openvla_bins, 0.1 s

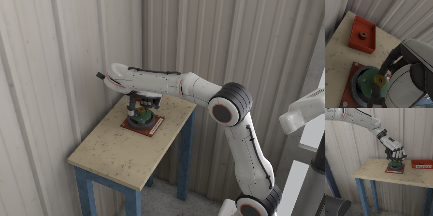R -83 19 1645, -3 76 65, 64 -49 60, 15, tips 26 41 154, 25 92 156, 9 64 89, -15 61 79, -31 59 72. Camera 1880, 2 -76 -65

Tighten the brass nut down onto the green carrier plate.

128 127 129 128 101 107 37 127 125 129 127 131 129 128 127 133 128 127 132 128 127 131
